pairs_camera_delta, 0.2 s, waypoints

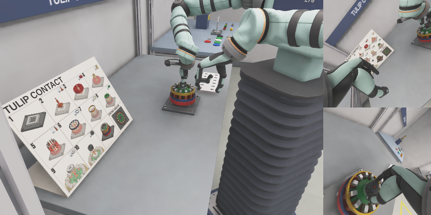R 100 -113 1068, 0 86 51, 15 -50 85, 22, tips 13 15 105, 13 63 105, 6 36 62. L 131 -56 661, -1 86 51, 95 17 -27, 25, tips 13 -13 104, 13 -66 106, 5 -36 62. Base. Camera 563, 1 -86 -51

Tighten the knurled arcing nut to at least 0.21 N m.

R: position x=+0 y=+0 z=+0 rotation rx=+0.2 ry=-23.7 rz=-13.9 grip=+1 thumb thumb_x=+0 thumb_y=+0 thumb_z=+0 index index_x=+0 index_y=+0 index_z=+0 middle middle_x=+0 middle_y=+0 middle_z=+0 | L: position x=+0 y=+0 z=+0 grip=+1 thumb thumb_x=+0 thumb_y=-1 thumb_z=+0 index index_x=+0 index_y=+1 index_z=+0 middle middle_x=+0 middle_y=+0 middle_z=+0 | base forward=+0 left=+0 turn_left=+0.0
